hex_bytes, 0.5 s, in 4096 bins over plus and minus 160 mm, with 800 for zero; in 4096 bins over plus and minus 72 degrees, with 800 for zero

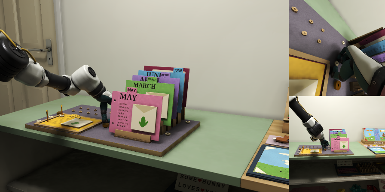R -121 384 1195, 16 97 -18, 74 0 67, 15, tips 17 26 107, 17 69 108, 6 43 74, -10 40 66, -22 39 59. Base. Camera 400, 0 23 97, 100 1 0

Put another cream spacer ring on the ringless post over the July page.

7F87FB805800800800EAA8008497FC8017BA812800800800800800800800800800800800800
